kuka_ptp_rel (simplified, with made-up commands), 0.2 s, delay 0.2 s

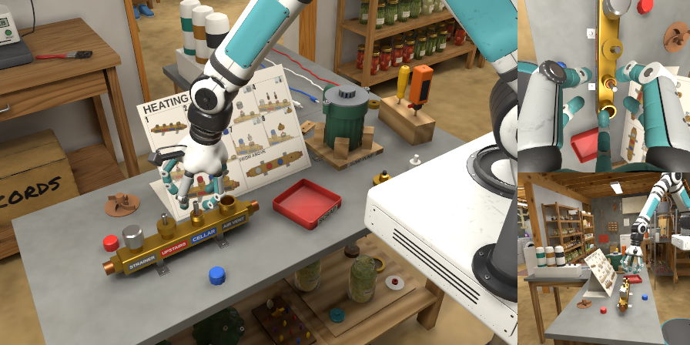R joints -40 32 111 1 20 91, 494 370 187, 22 19 -96, 63 -78 -1, 60, tips 0 -38 146, 36 -12 146, 22 31 147, -22 31 146, -36 -12 146. Torso joints 783. Base. Camera -231 634 783, 70 -41 -59, -53 -85 -4

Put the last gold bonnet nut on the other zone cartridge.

PTP_REL {A1 -0.10, A2 -0.52, A3 1.26, A4 -1.10, A5 -2.17, A6 1.16}
